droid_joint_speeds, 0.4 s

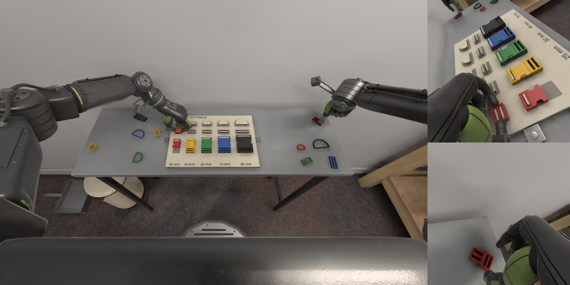R joints 93 58 -120 85 52 -58 96, 551 -452 39, 0 0 -100, 67 -74 0, 25, tips 15 19 125, 15 74 126, 6 43 74, -10 40 66, -21 39 60. L joints 79 33 -105 66 130 -59 -70, 502 139 10, -18 3 -98, -2 100 3, 13, tips 17 -28 106, 17 -66 108, 6 -44 64, -10 -42 58, -22 -41 52. Torso joints 414. Base. Head 0 57. Camera 93 -1 569, 54 0 -84, 0 -100 0

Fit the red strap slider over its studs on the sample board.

[-0.11, -0.05, 0.01, -0.06, -0.06, 0.07, 0.07, 0.74, 0.000, 0.000, 0.000, 0.000, 0.000, 0.000, 0.000, 0.000, 0.000, 0.000, 0.000, 0.000, 0.000, 0.000, 0.000, -0.02, -0.01, 0.01, -0.02, 0.00, 0.00, -0.01, 0.87, 0.000, 0.009, 0.004, -0.001, -0.015, 0.003, 0.000, 0.000, 0.000, 0.000, 0.000, 0.000, 0.000, 0.000, 0.000, 0.000, 0.000, 0.000, 0.000, 0.00, 0.00]
